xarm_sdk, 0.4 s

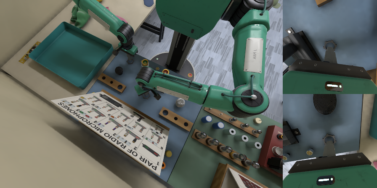R 364 -210 33, 1 0 -100, -1 -100 0, 0. L 521 13 36, 0 1 -100, 86 -51 0, 0. Base. Camera 735 149 745, -26 -21 -94, -54 84 -4
right.set_servo_cartesian([363.6, -210.2, 32.7, 179.8, -0.4, -0.6])
right.set_gripper_position(0)
left.set_servo_cartesian([520.9, 12.6, 36.2, -179.9, -0.6, 59.6])
left.set_gripper_position(0)
base.move(0.0, 0.0, 0.0)

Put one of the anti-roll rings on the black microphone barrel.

right.set_servo_cartesian([364.0, -208.1, 33.1, 179.8, -0.4, -0.6])
right.set_gripper_position(2)
left.set_servo_cartesian([521.4, 14.6, 35.5, -179.9, -0.6, 59.6])
left.set_gripper_position(2)
base.move(0.3, -0.1, 0.0)
